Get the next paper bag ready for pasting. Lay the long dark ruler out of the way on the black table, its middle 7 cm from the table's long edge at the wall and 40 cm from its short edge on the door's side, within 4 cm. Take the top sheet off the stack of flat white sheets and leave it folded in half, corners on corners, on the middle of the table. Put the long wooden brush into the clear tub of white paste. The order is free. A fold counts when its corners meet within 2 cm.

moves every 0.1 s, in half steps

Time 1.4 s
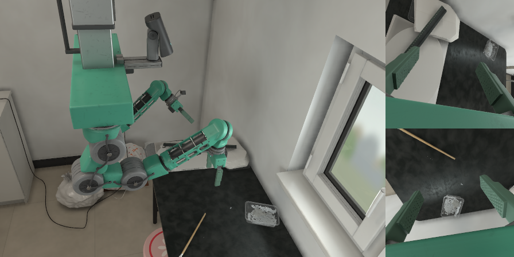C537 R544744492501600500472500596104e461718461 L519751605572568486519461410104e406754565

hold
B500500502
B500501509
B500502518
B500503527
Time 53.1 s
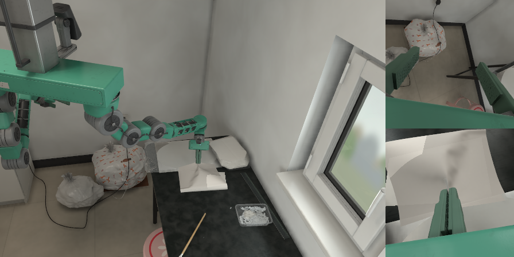C537 R533807570501570429402488486001e471729551 L325763640545568559589461477104e312764521

Re500504500 Le500504500
Re500504500 L500502500e500504500
Re501502501 L500502500e500504500
Re501502501 L500504500e500504500
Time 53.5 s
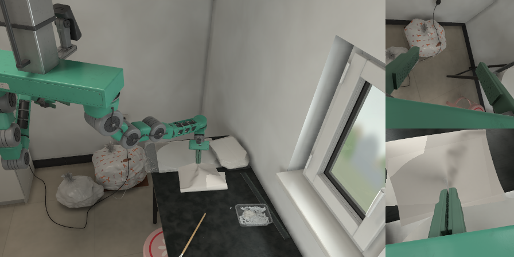C537 R533807570501570429402488486001e471730551 L325764640545568559589461477104e312765521

Re500504500 L500506500e500504500
Re500504500 Le500504500
Re501502501 Le500504500
Re499508499 L500502500e500512506
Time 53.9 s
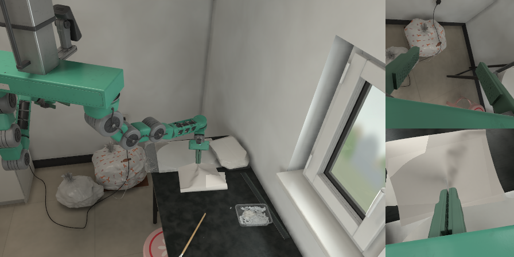C537 R533807570501570429402488486001e471730551 L325765640545568559589461477104e312766521

Re500508500 L500512500e500512500
Re501504501 L500512500e501508499
Re501500501 Le501502499
Re499508499 L500502500e498510504
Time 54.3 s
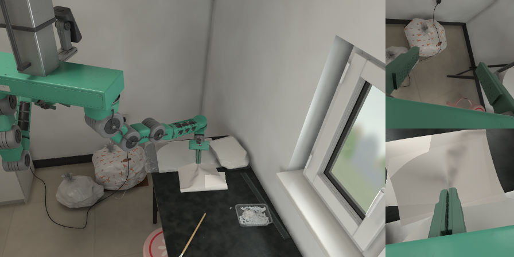C537 R533807570501570429402488486001e471732551 L325766640545568559589461477104e312767521

L500510500e498518504
L500518500e500522503
R500498500 L500520500e500520500
L500516500e500516500
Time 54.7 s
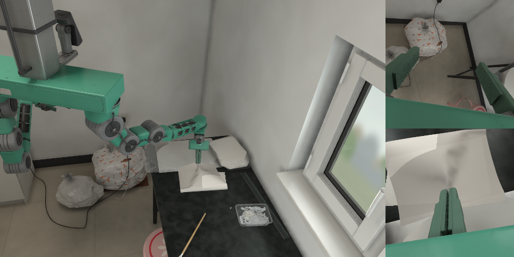C537 R533807570501570429402488486001e470734550 L325769640545568559589461477104e312771521

L500514500e500514500
L500514500e500514500
L500514500e500514500
L500512500e500514500
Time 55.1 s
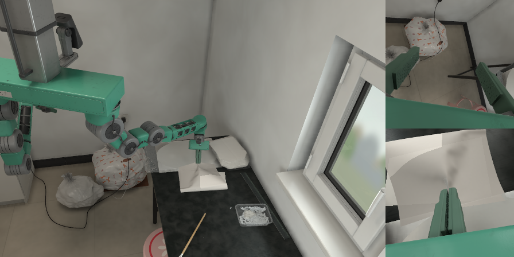C537 R533807570501570429402488486001e470736550 L325773640545568559589461477104e312774521

L500512500e500514500
L500514500e500514500
L500514500e500514500
L500514500e500514500
